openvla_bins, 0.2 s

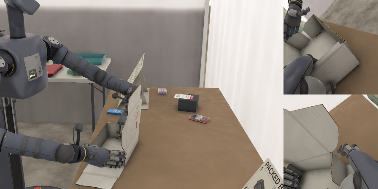R -147 226 1337, 14 0 99, 95 28 -14, 96, tips 9 -35 107, 21 129 107, 4 130 108, -12 131 104, -30 124 85. L -90 202 1593, -1 94 33, 36 -30 88, 4, tips 15 -49 121, 21 -68 125, 4 -67 124, -12 -65 121, -27 -68 109. Base. Camera 1516, 1 -94 -33

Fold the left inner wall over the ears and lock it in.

101 109 120 89 120 105 255 130 128 128 128 128 128 128 128 128 128 128 128 128 128 128 128 128 128 128 128 128 0 128 131 130 128 127 128 128 126 129 128 129 128 128 128 128 128 128 128
